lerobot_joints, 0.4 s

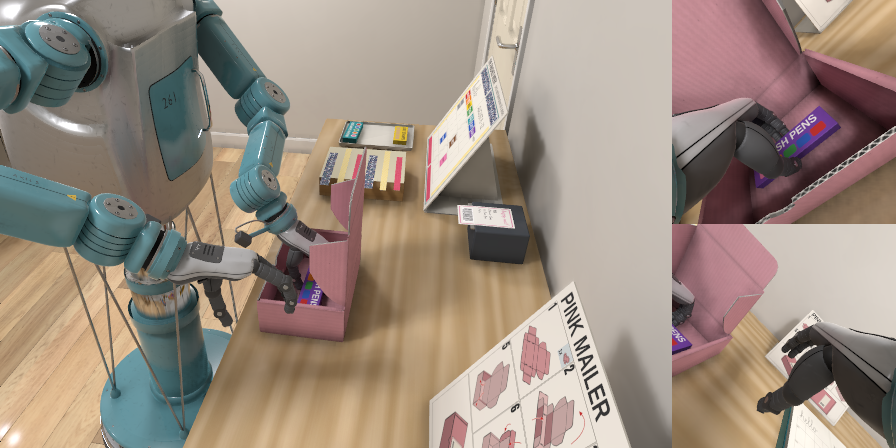R joints 54 104 -85 129 -13 -17 97, 392 -403 976, 34 7 -94, 92 17 34, 80, tips 15 -1 125, 21 94 125, 4 94 125. L joints 53 -17 -89 63 10 -80 87, 422 -163 821, 0 0 -100, -100 1 0, 36, tips 15 -22 124, 21 -73 126, 4 -73 125. Torso joints 352. Base. Camera 586 -932 1489, -13 82 -56, 99 16 1
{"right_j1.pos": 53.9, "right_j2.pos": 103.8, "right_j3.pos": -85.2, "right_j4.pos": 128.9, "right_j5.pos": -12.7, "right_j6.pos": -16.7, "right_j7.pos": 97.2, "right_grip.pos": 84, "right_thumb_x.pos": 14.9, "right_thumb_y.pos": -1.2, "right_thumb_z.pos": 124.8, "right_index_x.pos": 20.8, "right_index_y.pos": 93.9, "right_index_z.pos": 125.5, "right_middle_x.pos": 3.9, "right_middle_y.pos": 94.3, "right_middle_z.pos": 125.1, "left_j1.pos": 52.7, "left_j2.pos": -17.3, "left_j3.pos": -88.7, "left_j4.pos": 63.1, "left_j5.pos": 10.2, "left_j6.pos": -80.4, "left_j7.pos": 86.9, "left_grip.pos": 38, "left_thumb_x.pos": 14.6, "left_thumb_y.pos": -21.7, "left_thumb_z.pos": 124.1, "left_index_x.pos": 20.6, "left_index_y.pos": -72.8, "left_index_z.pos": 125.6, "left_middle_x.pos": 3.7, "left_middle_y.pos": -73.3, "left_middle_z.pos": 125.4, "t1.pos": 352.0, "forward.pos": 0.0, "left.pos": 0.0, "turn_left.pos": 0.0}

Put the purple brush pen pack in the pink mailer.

{"right_j1.pos": 53.9, "right_j2.pos": 103.8, "right_j3.pos": -85.2, "right_j4.pos": 128.9, "right_j5.pos": -12.7, "right_j6.pos": -16.7, "right_j7.pos": 97.2, "right_grip.pos": 84, "right_thumb_x.pos": 14.7, "right_thumb_y.pos": -1.2, "right_thumb_z.pos": 124.8, "right_index_x.pos": 20.8, "right_index_y.pos": 94.1, "right_index_z.pos": 125.5, "right_middle_x.pos": 4.7, "right_middle_y.pos": 94.7, "right_middle_z.pos": 125.2, "left_j1.pos": 52.7, "left_j2.pos": -17.2, "left_j3.pos": -88.7, "left_j4.pos": 63.3, "left_j5.pos": 10.2, "left_j6.pos": -80.4, "left_j7.pos": 87.0, "left_grip.pos": 40, "left_thumb_x.pos": 14.7, "left_thumb_y.pos": -20.2, "left_thumb_z.pos": 124.1, "left_index_x.pos": 20.6, "left_index_y.pos": -74.6, "left_index_z.pos": 125.6, "left_middle_x.pos": 3.7, "left_middle_y.pos": -75.0, "left_middle_z.pos": 125.4, "t1.pos": 352.1, "forward.pos": -0.1, "left.pos": -0.1, "turn_left.pos": 0.0}
